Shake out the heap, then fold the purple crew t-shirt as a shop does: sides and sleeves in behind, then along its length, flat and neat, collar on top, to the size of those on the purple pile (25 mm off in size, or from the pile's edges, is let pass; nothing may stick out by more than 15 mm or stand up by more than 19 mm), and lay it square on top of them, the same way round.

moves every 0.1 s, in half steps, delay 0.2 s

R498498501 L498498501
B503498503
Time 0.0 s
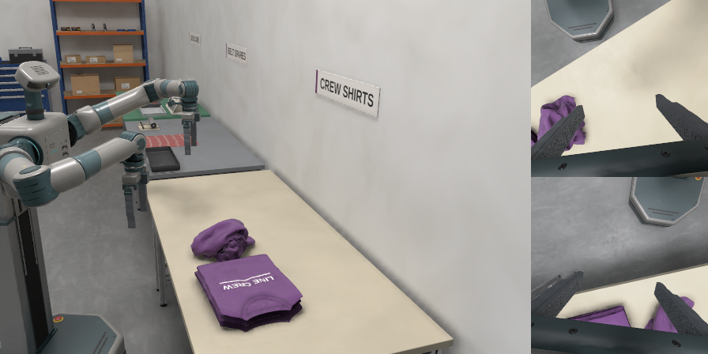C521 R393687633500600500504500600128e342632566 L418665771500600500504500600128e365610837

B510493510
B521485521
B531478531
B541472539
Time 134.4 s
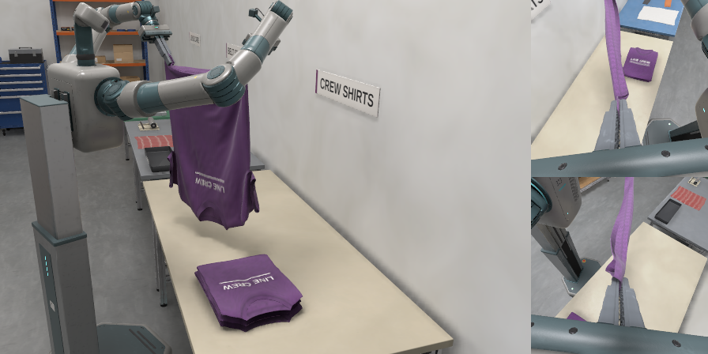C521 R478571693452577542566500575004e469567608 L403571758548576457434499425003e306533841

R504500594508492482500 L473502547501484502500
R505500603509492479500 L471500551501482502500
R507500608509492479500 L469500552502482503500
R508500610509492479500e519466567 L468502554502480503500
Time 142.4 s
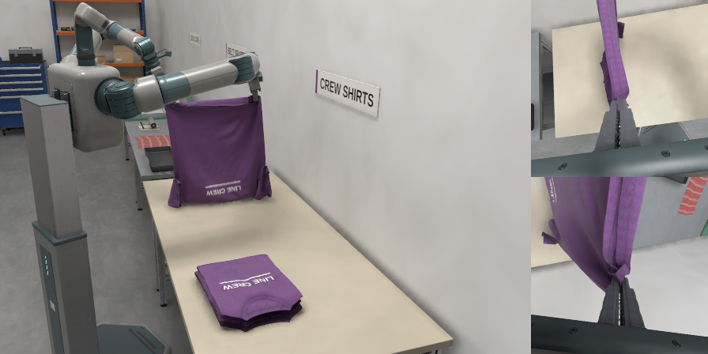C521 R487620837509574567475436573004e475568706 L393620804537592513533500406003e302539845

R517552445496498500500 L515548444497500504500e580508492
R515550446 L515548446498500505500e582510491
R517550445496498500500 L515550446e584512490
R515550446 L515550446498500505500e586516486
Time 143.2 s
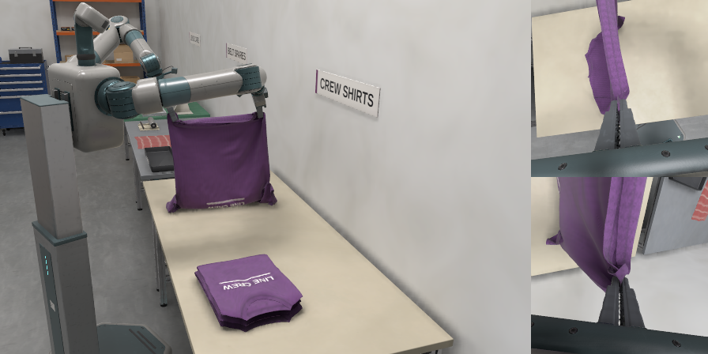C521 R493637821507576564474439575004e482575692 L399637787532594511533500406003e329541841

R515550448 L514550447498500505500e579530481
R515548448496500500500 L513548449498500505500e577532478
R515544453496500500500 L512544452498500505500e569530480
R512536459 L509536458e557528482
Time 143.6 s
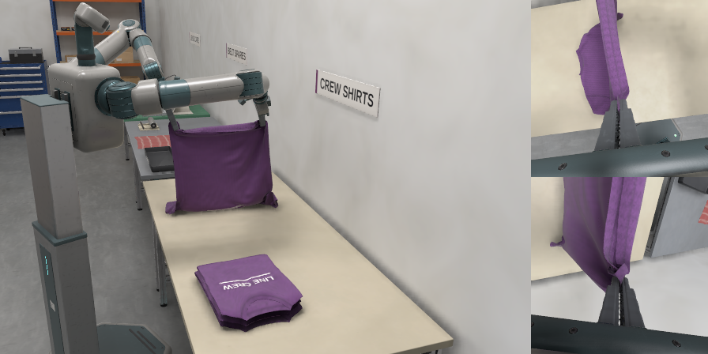C521 R496645812506578563473441576004e484579686 L401645779530595511533500406003e342545837

R506530469 L508528468e542522488
R503518480 L502516478498500501500e524516494
Le509510500
R498500497
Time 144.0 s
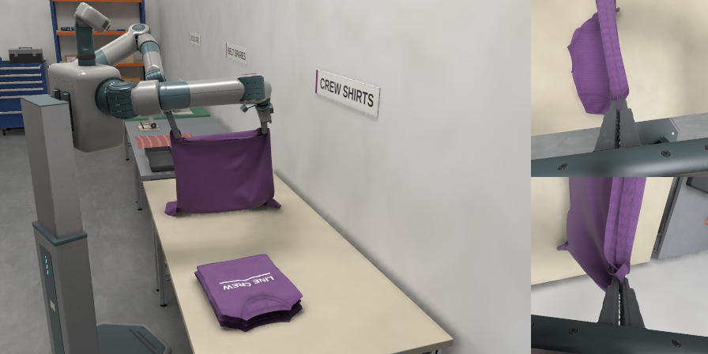C521 R498652806505579561474442577004e485582681 L404652772528596510533500406003e353549833

hold
hold
hold
hold
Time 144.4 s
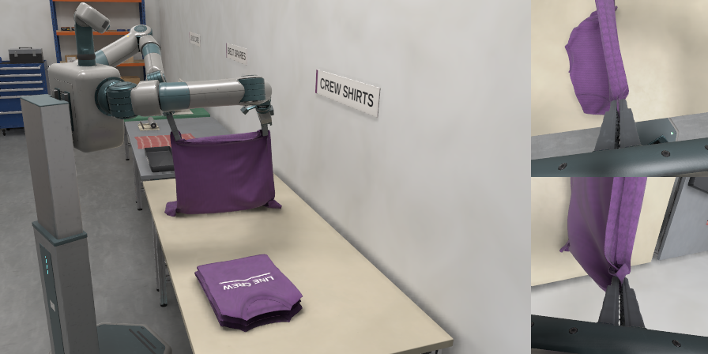C521 R499653804505579561474442577004e485583680 L404653771528596510533500406003e354550833

hold
hold
hold
hold
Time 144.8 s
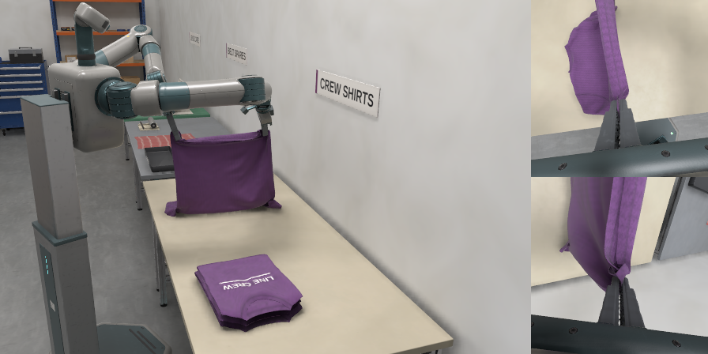C521 R499653804505579561474442577004e485582680 L404653770528596509533500406003e354550833

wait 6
Re499508510 L496498500e492502502
R497496499 Le490504503
Re498514508 Le487504501
Re499516507 L497496499e485506502
Re499520507 Le484508500
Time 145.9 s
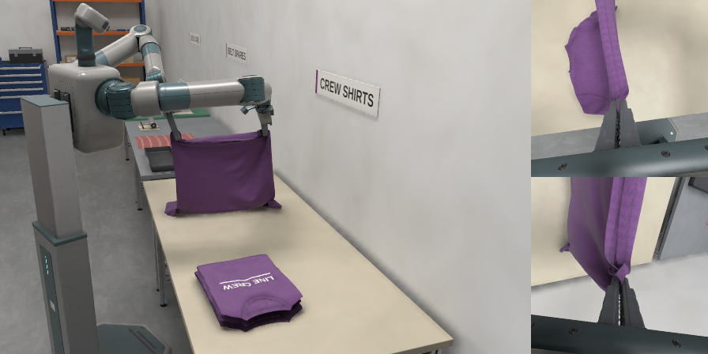C521 R499653804505579561474442577004e485583680 L404653771528596509533500406003e354550833

R497496499e498524508 Le481510499
Re498526505 Le479512500
R498494501500500500500e498526508 Le477514499
Re497528506 Le474518498
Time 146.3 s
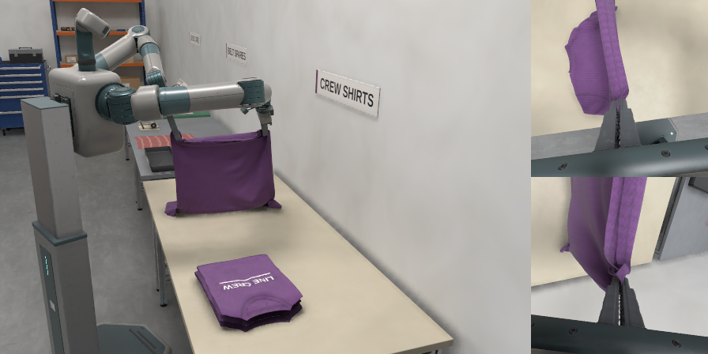C521 R499653804505579561474442577004e485585679 L404653771528596509533500406003e352551832

Re495530507 Le471520498
Re495532507 Le470522499
Re495534507 Le470524499
Re495534507 Le470526499
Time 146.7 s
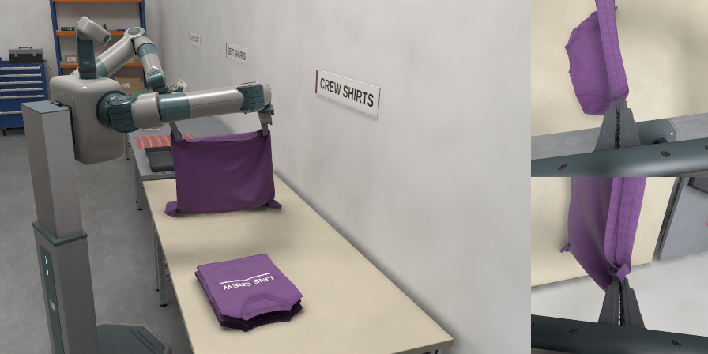C521 R499653804505579561474442577004e485589679 L404653771528596509533500406003e348553831

Re495536507 Le470528499
Re495534507 Le471530498
Re494534510 Le471532498
Re494534510 Le471534498
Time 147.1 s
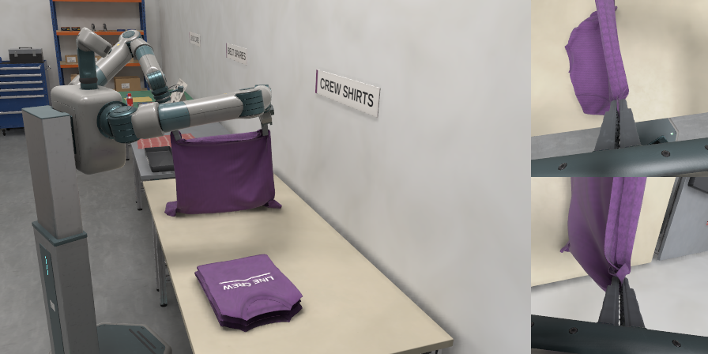C521 R499653804505579561474442577004e484594679 L404653771528596509533500406003e343556830

Re494536510 Le471536498
R497498499e492536511 Le473536497
Re492536511 Le475538496
Re492534511 Le477536497
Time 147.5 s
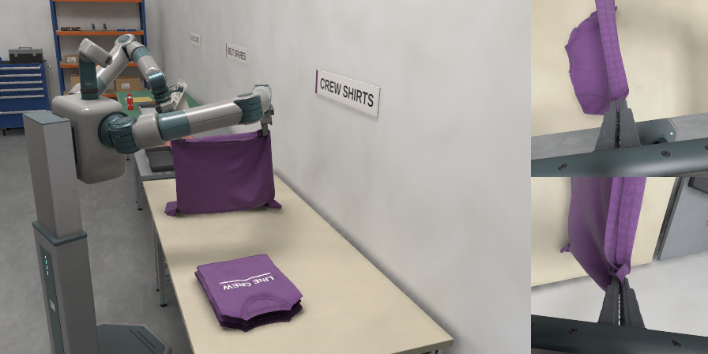C521 R499653804505579561474442577004e483599679 L404653771528596509533500405003e338561829

Re495530512 Le480536497
R497498499e493528513 Le483532498
Re495526512 Le486530499
Re495524512 L495500498e488528500
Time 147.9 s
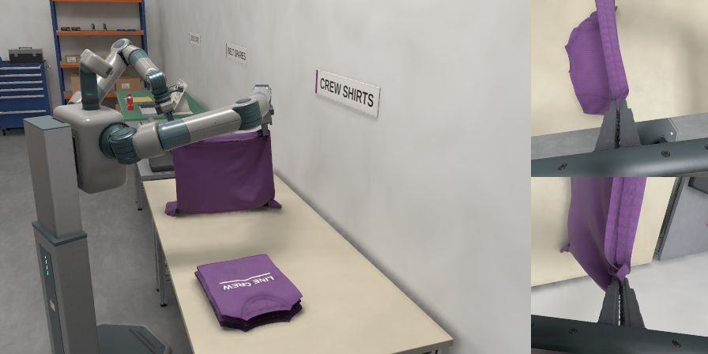C521 R499653804505579561474442577004e482604679 L404653771528596509533500405003e334566828

Re497520511 Le490524499
Re497516511 Le493522499
R497500499 L497500499
Re499512510 Le497516502
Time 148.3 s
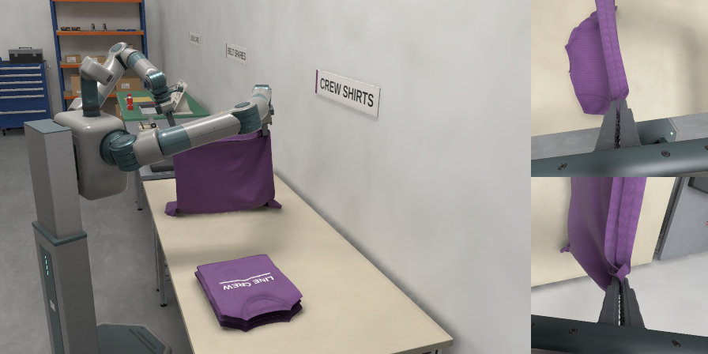C521 R499653804505579561474442577004e481608679 L404653771528596509533500406003e332570827

hold
hold
hold
hold
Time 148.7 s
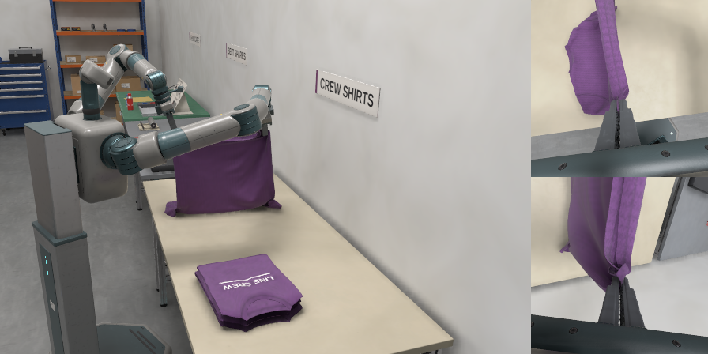C521 R499653804505579561474442577004e481609680 L404653771528596509533500405003e331572827

hold
R497498502 L496500500
R494498506499498498500 L494500501 B500500498
R491498512 L491500505500498500500 B500500496
R486498519499496498500 L487498510 B499499493
R482498529502496499500 L484498513500496500500 B499499491
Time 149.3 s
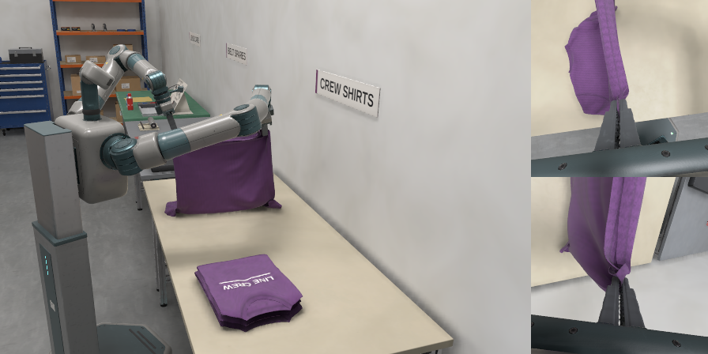C521 R499653804505579561474442577004e481609680 L404653771528596509533500405003e331572827

R477498536502494499500 L479498516501494502500 B499499489
R471498543502494499500 L477498520501492502500 B499499486
R467498552500492500500 L475500525501492502500 B499498484
R463498557500492500500 L473498529500490500500 B499498482
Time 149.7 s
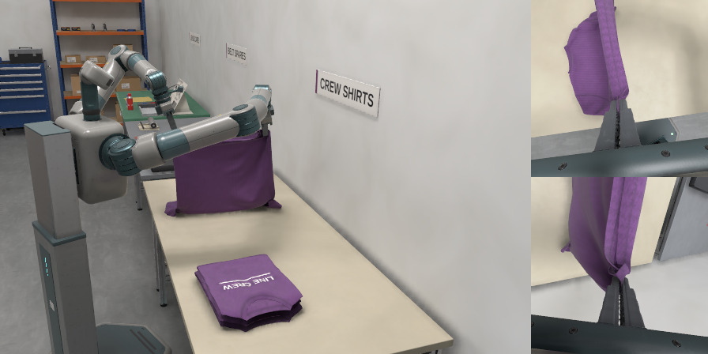C521 R499653804505579561473442577004e480609679 L404653770528596509532500405003e332573828

R460496564500490500500 L471498530500490500500 B499498481
R456498568502490499500 L467498532498488501500 B498498479
R451496573501490497500 L464498534498488501500 B498498478
R449498577501490497500e477502582 L463498537500488500500e456508524 B498498477
